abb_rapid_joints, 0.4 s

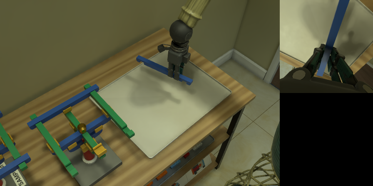R joints 135 33 15 124 -74 -35 71, 594 -273 146, 1 0 -100, -23 -97 0, 19. Torso joints 706. Base. Camera 420 650 1147, 22 -59 -78, -94 -34 0
MoveAbsJ [135.1,32.6,15.3,124.3,-74.3,-35.3,71.3], vmax, fine, tool0;
g_MoveTo 19.3;
Set_torso [705.6];
Set_base [0.0,0.0,0.0];

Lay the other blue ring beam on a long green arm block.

MoveAbsJ [136.4,29.8,25.5,123.4,-67.2,-42.4,60.7], vmax, fine, tool0;
g_MoveTo 9.5;
